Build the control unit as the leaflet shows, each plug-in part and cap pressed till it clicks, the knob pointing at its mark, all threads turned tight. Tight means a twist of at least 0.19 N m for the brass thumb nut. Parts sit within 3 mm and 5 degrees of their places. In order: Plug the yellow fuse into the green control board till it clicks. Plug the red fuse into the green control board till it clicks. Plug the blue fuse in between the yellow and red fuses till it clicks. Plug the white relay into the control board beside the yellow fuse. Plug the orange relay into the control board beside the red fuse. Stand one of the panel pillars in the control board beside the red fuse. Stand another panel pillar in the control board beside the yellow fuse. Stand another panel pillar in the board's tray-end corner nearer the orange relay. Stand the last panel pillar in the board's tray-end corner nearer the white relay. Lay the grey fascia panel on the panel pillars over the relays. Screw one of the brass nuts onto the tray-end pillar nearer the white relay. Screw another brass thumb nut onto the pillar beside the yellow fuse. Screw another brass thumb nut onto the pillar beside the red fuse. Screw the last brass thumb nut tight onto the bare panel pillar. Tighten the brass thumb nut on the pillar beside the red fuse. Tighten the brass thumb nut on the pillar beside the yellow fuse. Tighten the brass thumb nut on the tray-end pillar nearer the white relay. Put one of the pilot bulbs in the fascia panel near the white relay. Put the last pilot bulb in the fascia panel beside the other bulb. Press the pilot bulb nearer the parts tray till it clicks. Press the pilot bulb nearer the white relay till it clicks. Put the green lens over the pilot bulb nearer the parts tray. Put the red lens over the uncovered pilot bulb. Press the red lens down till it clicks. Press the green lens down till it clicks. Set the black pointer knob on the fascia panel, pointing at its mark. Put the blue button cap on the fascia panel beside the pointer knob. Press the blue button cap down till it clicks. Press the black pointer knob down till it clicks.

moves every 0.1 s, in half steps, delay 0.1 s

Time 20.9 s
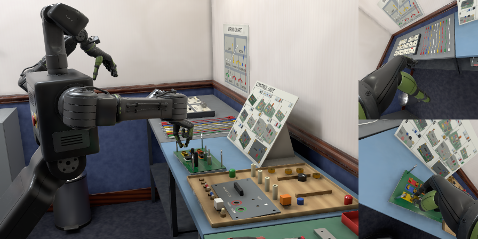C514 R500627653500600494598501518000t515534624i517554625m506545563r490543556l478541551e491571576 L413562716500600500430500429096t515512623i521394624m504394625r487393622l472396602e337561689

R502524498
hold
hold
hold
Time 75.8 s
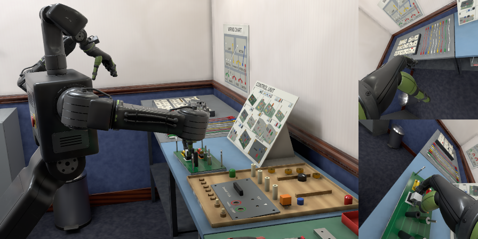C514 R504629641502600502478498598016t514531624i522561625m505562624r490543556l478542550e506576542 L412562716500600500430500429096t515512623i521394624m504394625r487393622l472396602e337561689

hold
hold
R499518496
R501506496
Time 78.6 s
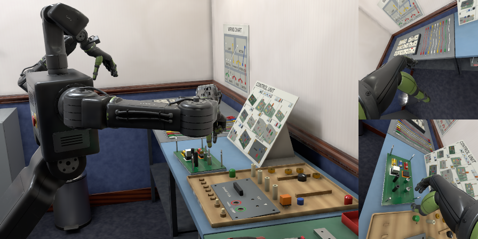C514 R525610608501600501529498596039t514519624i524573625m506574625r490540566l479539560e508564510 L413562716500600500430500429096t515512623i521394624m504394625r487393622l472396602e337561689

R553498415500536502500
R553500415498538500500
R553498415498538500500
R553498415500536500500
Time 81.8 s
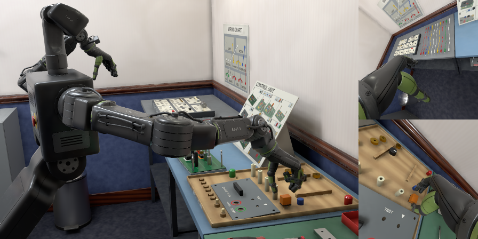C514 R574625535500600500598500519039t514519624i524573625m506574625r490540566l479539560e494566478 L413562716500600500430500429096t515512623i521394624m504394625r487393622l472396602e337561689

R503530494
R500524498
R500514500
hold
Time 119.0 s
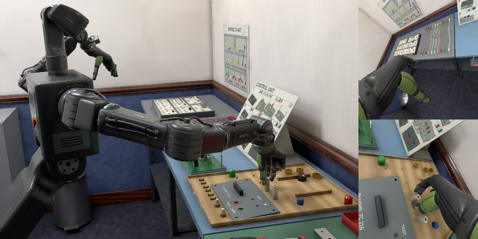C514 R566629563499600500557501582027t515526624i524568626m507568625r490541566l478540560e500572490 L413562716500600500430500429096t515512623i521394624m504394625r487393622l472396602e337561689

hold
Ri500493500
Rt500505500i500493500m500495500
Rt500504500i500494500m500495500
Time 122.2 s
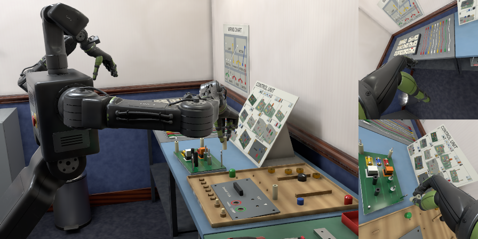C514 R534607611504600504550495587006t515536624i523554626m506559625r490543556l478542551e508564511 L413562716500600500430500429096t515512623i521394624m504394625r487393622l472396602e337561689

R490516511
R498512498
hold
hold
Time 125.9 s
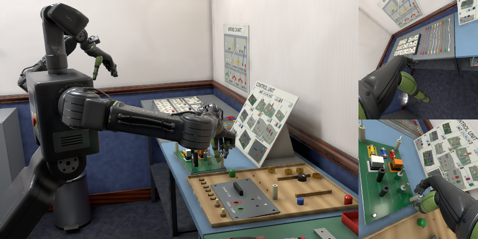C514 R533627615504600503549495587024t515527624i523567625m506567625r490541563l479539558e508574516 L413562716500600500430500429096t515512623i521394624m504394625r487393622l472396602e337561689

R498496498r500500502
R498486498l500500501e504484503
R502472498e504480501
R511456494500502500500r500499501
R522446485500506502500t500499500i500501500m500501500
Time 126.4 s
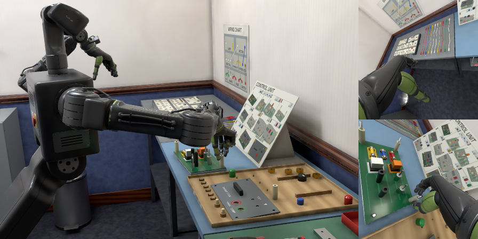C514 R533624615504600503549495587024t515527624i523567625m506567625r490541565l479539559e508572516 L413562716500600500430500429096t515512623i521394624m504394625r487393622l472396602e337561689

R549458469500512502500
R572482454500516502500
R580496439500520502500t500499500
R572498428500524502500
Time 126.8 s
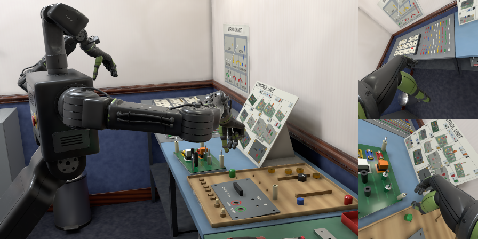C514 R543616609503600502556496583026t515526624i523567625m506568625r490540566l479539560e508569513 L413562716500600500430500429096t515512623i521394624m504394625r487393622l472396602e337561689

R559498416500524502500e491492454
R546498410500524502500e486488443
R535496404500524500500
R527498401500524502500
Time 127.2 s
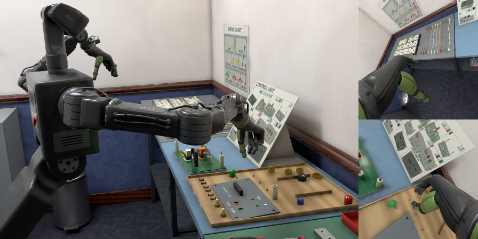C514 R556616592502600502570497572027t515526624i523567625m506568625r490540566l479539560e506567504 L413562716500600500430500429096t515512623i521394624m504394625r487393622l472396602e337561689

R521498400498524502500
R517498399498524502500
R517498399498524502500
R517500401500524502500
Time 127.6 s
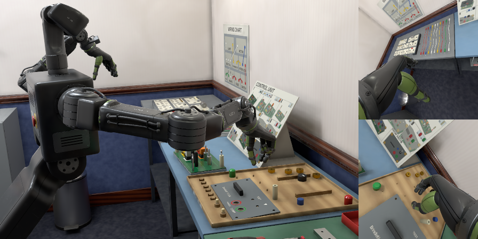C514 R562616571501600501582499558027t515526624i523567625m506568625r490540566l479539560e501567490 L413562716500600500430500429096t515512623i521394624m504394625r487393622l472396602e337561689

R516508409500522502500e474490456
R511514425498518502500
R507520456498510500500
R502524484
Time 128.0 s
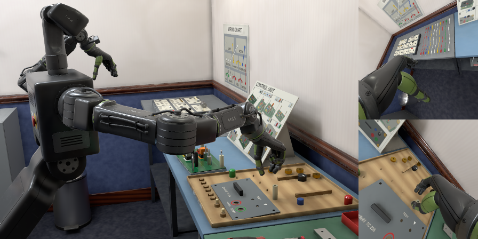C514 R565618552500600500590500544027t515526624i523567625m506568625r490540566l479539560e495565481 L413562716500600500430500429096t515512623i521394624m504394625r487393622l472396602e337561689

R501514496
hold
R498500500
hold
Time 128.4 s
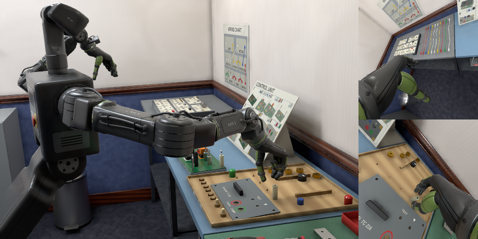C514 R565621550500600500590500543027t515526624i523567625m506568625r490540566l479539560e495566480 L413562716500600500430500429096t515512623i521394624m504394625r487393622l472396602e337561689

R500500500
R507500495
R513502492
R518508489
R518516489
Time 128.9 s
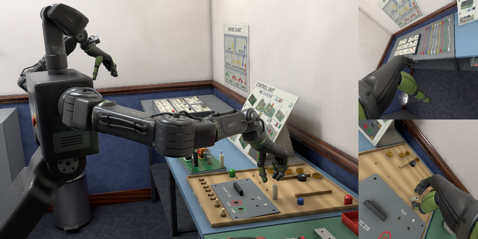C514 R567622549500600500590500543027t515526624i523567625m506568625r490540566l479539560e495566480 L413562716500600500430500429096t515512623i521394624m504394625r487393622l472396602e337561689

R511522492
R503526496
R500522500
R500518500
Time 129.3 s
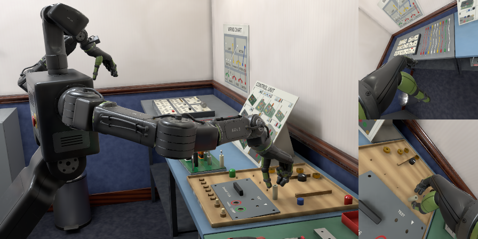C514 R569626547500600500590500543027t515526624i523567625m506568625r490540566l479539560e495568481 L413562716500600500430500429096t515512623i521394624m504394625r487393622l472396602e337561689

hold
R498502498
hold
Rt500505500i500495500m500496500
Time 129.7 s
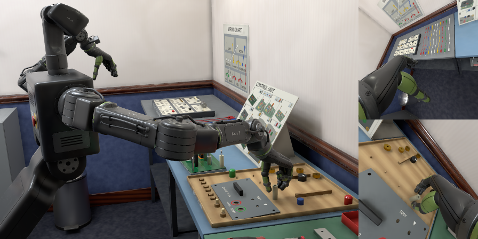C514 R569629547500600500590500543027t515526624i523567625m506568625r490540566l479539560e496569481 L413562716500600500430500429096t515512623i521394624m504394625r487393622l472396602e337561689

hold
Ri500495500m500496500
Rt500504500i500495500m500496500
Rt500503500i500495500m500496500
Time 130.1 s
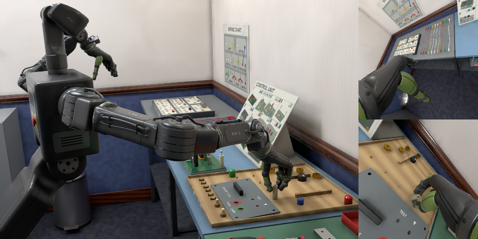C514 R569629547500600500590500543017t515530624i524562625m506563625r490540566l479539560e495569481 L413562716500600500430500429096t515512623i521394624m504394625r487393622l472396602e337561689

Rt500504500i500495500m500496500
Rt500504500i500495500m500496500
Rt500504500i500495500m500496500
Rt500501500i500497500m500499500
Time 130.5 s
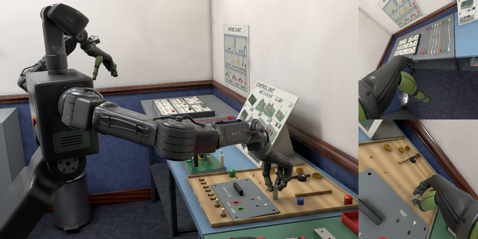C514 R569629547500600500590500543010t515533625i524557626m506559625r490540566l479539560e495569481 L413562716500600500430500429096t515512623i521394624m504394625r487393622l472396602e337561689

Rt500505498i499498499m500499499
Rt501510497i499497498m500497498r500500497l500501498
Rt501513496i499495498m500495498l501500497
Rt501511497r500500497l501501497
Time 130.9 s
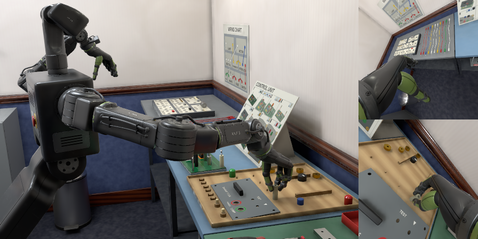C514 R569629547500600500590500543008t515535624i524556626m506559625r490540564l479539558e495569481 L413562716500600500430500429096t515512623i521394624m504394625r487393622l472396602e337561689

Ri499494498m499494498r500500497l501501497
Rr500500497
Rr500500497l500500498
Rr500500497l500500498
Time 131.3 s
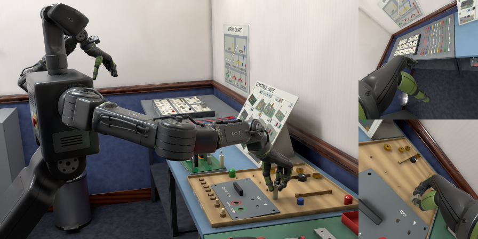C514 R569629547500600500590500543007t515535624i524556625m506558625r490540561l479540555e495569481 L413562716500600500430500429096t515512623i521394624m504394625r487393622l472396602e337561689

hold
Rr500501498l500501498
R500500500
hold
Rr499501499l500501498
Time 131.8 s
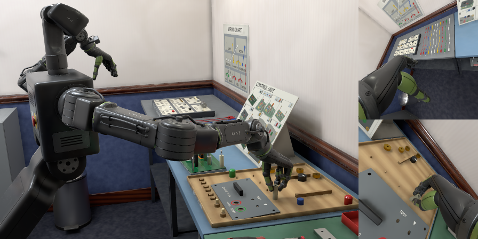C514 R569629547500600500590500543007t515535624i524556625m506558625r491541558l479541552e496569481 L413562716500600500430500429096t515512623i521394624m504394625r487393622l472396602e337561689

hold
hold
R500488500r500501499
R498474502
R493452505
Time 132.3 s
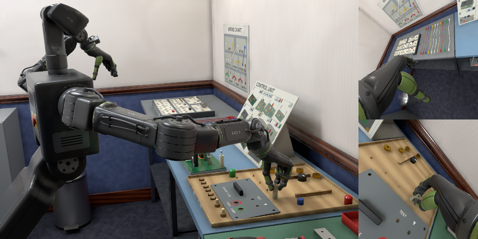C514 R569627548500600500590500543007t515535624i524556625m506558625r490542557l478542551e496569481 L413562716500600500430500429096t515512623i521394624m504394625r487393622l472396602e337561689

R484440514500502500500
R462448535502504500500
R443464554502506500500
R432476564500506500500e510490514
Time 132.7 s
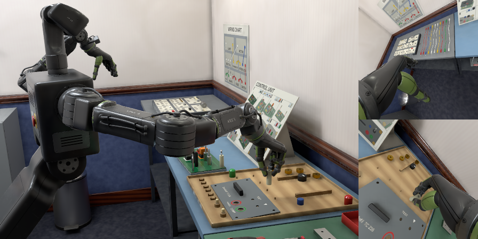C514 R563617553500600501591500541007t515535624i524556625m506558625r490542556l478542551e495566481 L413562716500600500430500429096t515512623i521394624m504394625r487393622l472396602e337561689

R429480568500506500500e513490518
R427484568500506500500
R427484568500506500500
R427484568500504498500
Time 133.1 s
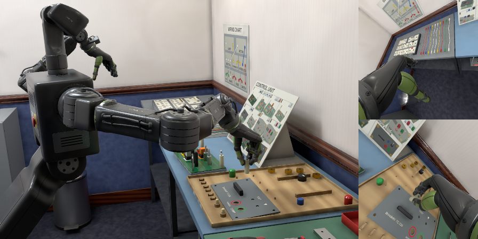C514 R548613568500600501593499537007t515535624i524556625m506558625r490542556l478542551e498565484 L413562716500600500430500429096t515512623i521394624m504394625r487393622l472396602e337561689

R427484568502504498500
R427484568502506500500
R427484568500506500500e528496567
R427484568500506500500e527492573
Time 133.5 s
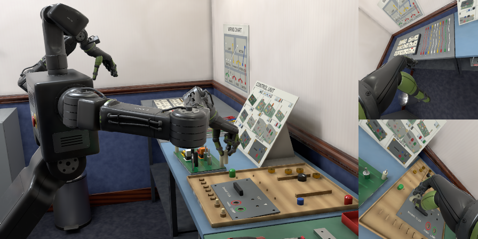C514 R532610583501600502594498533007t515535624i524556625m506558625r490542556l478542551e503566494 L413562716500600500430500429096t515512623i521394624m504394625r487393622l472396602e337561689

R427482566500506500500
R427484568500506500500
R427484566502506500500
R434488561502504500500
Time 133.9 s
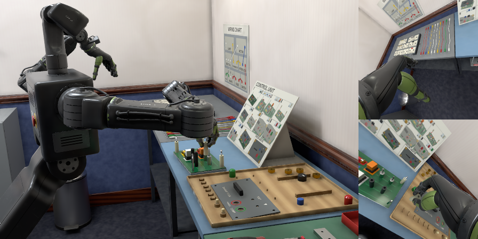C514 R516607598501600502596498529007t515535624i524556625m506558625r490542556l478542551e508565512 L413562716500600500430500429096t515512623i521394624m504394625r487393622l472396602e337561689

R444496550500504500500e504496578
R465508529
R486516510
R498514500
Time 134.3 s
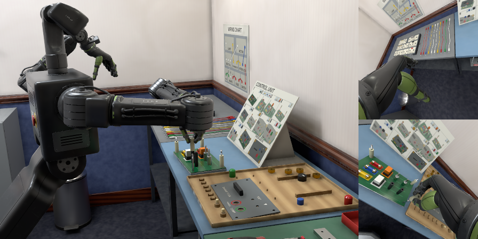C514 R506607607502600502597498526007t515535624i524556625m506558625r490542556l478542551e510565527 L413562716500600500430500429096t515512623i521394624m504394625r487393622l472396602e337561689

R500506498502500500500
hold
hold
R501498496498500500500
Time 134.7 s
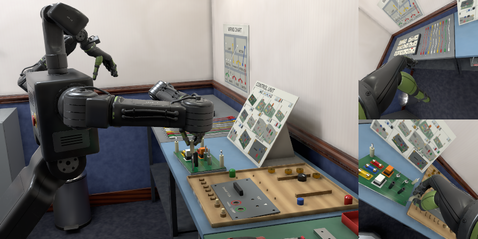C514 R506609607501600503597498526007t515535624i524556625m506558625r490542556l478542551e510566528 L413562716500600500430500429096t515512623i521394624m504394625r487393622l472396602e337561689

hold
R501500496498500500500
R501502496
R500506498
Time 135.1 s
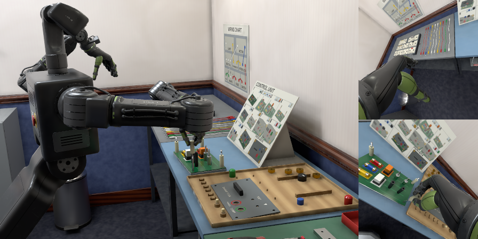C514 R506609607501600501597498526007t515535624i524556625m506558625r490542556l478542551e510566528 L413562716500600500430500429096t515512623i521394624m504394625r487393622l472396602e337561689

R498508498
R498510498
R498510498
hold
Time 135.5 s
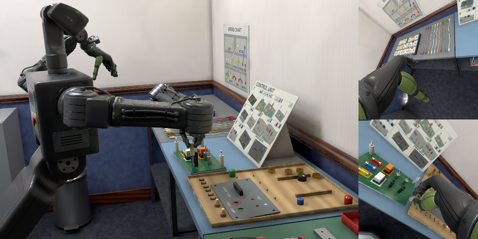C514 R506611607501600501597498526007t515535624i524556625m506558625r490542556l478542551e509567528 L413562716500600500430500429096t515512623i521394624m504394625r487393622l472396602e337561689

R500500498
Rt500510497i498494498r500501499
hold
hold
R500506498
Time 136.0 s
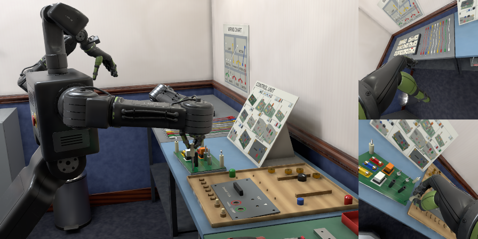C514 R506612607501600501597498526007t515535624i523556625m506558625r490543556l478542550e509568528 L413562716500600500430500429096t515512623i521394624m504394625r487393622l472396602e337561689

R500518498
R500532498
R498542498
R498546500
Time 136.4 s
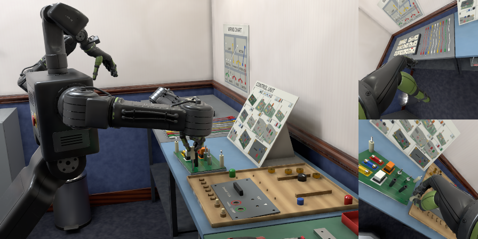C514 R506616607501600501597498526007t515535624i523556625m506558625r490543556l478542550e509570528 L413562716500600500430500429096t515512623i521394624m504394625r487393622l472396602e337561689

R500546500
R500536498e498512502
R498524498t500508497i499496498m500496498
Rt500503499i500499499m500499499
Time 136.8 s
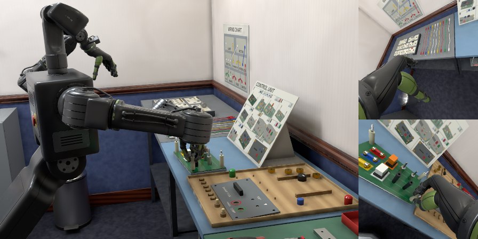C514 R506626607501600501597499526007t515535624i523555625m506558625r490543556l478542550e508575528 L413562716500600500430500429096t515512623i521394624m504394625r487393622l472396602e337561689

Rt500499500i500501500m500501500
R500498498t500497500i500503500m500503500
Rt500495500i500505500m500505500
Rt501492500i500511500m500509500r500498504l500498504
